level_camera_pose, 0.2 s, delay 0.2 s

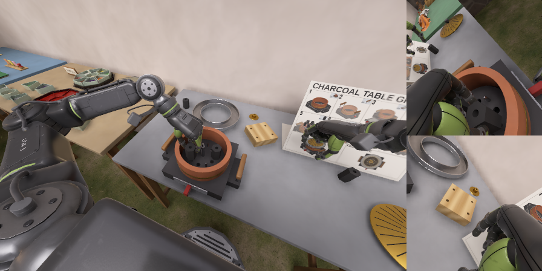R 349 351 263, -2 100 6, -19 -7 98, 33, tips 15 14 124, 15 80 125, 6 44 74, -10 40 66, -21 40 59. L -43 377 281, 4 100 -2, -91 4 42, 18, tips 15 -23 124, 15 -68 126, 7 -44 66, -10 -42 59, -21 -40 53. Base. Head 23 48. Camera 515, 0 74 67, 100 0 0
R587588316498600506481493598033t500500500i500500500m500500500r500500500l500500500 L489594320504600498409504542018t500500500i500500500m500500500r500500500l500500500 B500500500 E500500

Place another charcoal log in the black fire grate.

R612591313498600506479494598033 L489594320504600498409504541003t501491499i501508498m500501500r500500501l501500501 E499500
